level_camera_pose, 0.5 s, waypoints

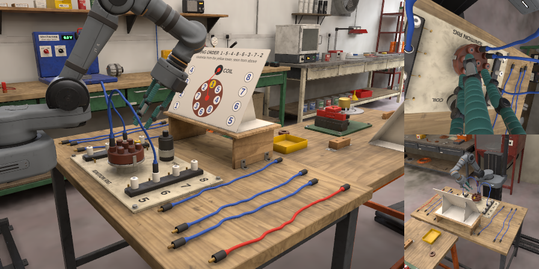R -192 254 1001, -56 83 -4, -80 -55 -23, 36. Base. Camera 446, 0 29 96, 100 1 0
R452564500444583496420445477036 B500500500

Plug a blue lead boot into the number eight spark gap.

R484573475446582482446450432036
